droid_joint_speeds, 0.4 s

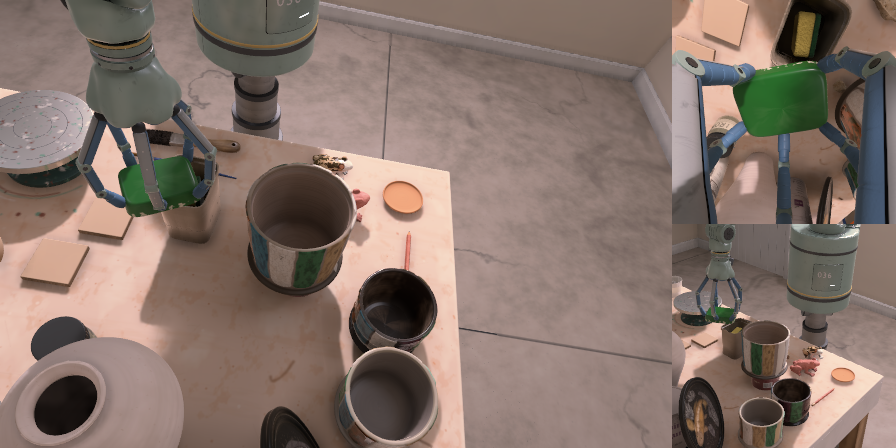R joints 42 22 4 11 -2 21 -62, 444 -443 195, 6 -2 -100, 97 22 6, 79, tips 0 -60 191, 63 -21 191, 29 40 191, -16 22 191, -49 -16 191. Torso joints 280. Camera 852 -551 691, -37 45 -81, 62 77 15

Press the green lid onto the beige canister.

[0.03, -0.07, -0.01, 0.14, 0.02, -0.10, -1.06, 0.65, 0.000, 0.000, 0.000, 0.000, 0.000, 0.000, 0.000, 0.000, 0.000, 0.000, 0.000, 0.000, 0.000, 0.000, 0.000, 0.000]
